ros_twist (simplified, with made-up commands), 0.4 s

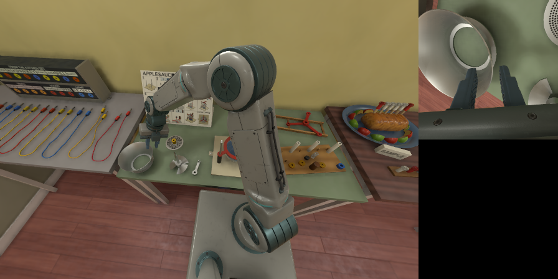R 320 466 108, -20 34 -92, 47 -79 -39, 27. Base. Camera -4 159 651, 58 7 -81, 12 -99 0

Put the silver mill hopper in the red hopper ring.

twist: {linear: {x: 0.001, y: 0.003, z: -0.029}, angular: {x: 0.00, y: 0.00, z: 0.00}}
gripper: {position: 0.027}
cmd_vel: {linear: {x: 0.000, y: 0.000}, angular: {z: 0.000}}
